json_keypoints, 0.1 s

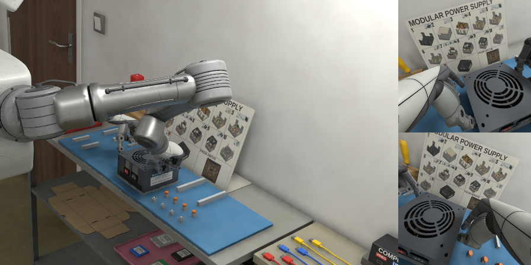R 582 -90 88, 6 27 -96, 100 -6 4, 3, tips 16 37 134, 17 64 136, 7 47 79, -11 44 71. L 588 80 88, 0 -35 -94, -100 -2 0, 53, tips 11 -4 134, 16 -98 135, 7 -47 80, -11 -44 71. Base. Camera -435 -1270 922, 64 65 -41, 74 -67 9
{"right": {"points": [575.2, -122.8, 203.5, 571.3, -89.8, 87.7, 593.7, -91.2, 88.7], "thumb": [16.3, 36.8, 134.1], "index": [16.9, 64.3, 135.5], "middle": [7.0, 46.8, 79.4], "ring": [-10.6, 43.6, 70.9]}, "left": {"points": [587.3, 121.6, 200.4, 551.2, 79.5, 87.9, 623.8, 80.7, 87.6], "thumb": [11.0, -3.8, 133.6], "index": [16.3, -98.2, 135.1], "middle": [6.9, -47.0, 79.8], "ring": [-10.7, -43.8, 71.3]}, "base": [0.0, 0.0, 0.000]}

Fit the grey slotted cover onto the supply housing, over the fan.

{"right": {"points": [574.3, -127.6, 205.7, 569.5, -94.5, 89.8, 593.6, -96.1, 90.9], "thumb": [15.8, 36.2, 134.1], "index": [16.7, 65.9, 135.6], "middle": [7.0, 47.2, 80.1], "ring": [-10.6, 43.7, 71.4]}, "left": {"points": [586.8, 126.0, 202.5, 550.4, 83.8, 90.0, 623.9, 85.2, 89.7], "thumb": [11.2, -3.1, 133.4], "index": [16.5, -98.9, 135.0], "ring": [-10.7, -43.8, 71.4]}, "base": [0.1, 0.1, 0.000]}
